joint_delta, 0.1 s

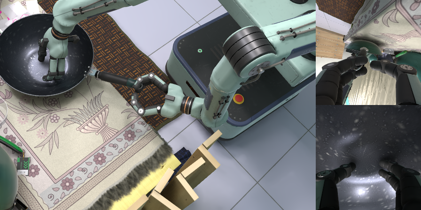R joints -14 91 -62 70 -76 -41 43, 786 -328 27, 39 0 -92, 14 99 5, 64, tips 0 -46 176, 15 39 176, -15 41 178. L joints -13 82 -22 111 -15 -98 -50, 595 -47 120, 55 -79 -27, 75 61 -26, 5, tips 0 15 159, 15 -10 158, -15 -14 160. Torso joints 228. Camera 1000 367 1263, -35 -26 -90, -81 57 15

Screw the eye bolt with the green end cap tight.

R515510510485502494501496t500505500i500500501m500500500 L496503501499509507494499t500500500i500499500m500502501 T499
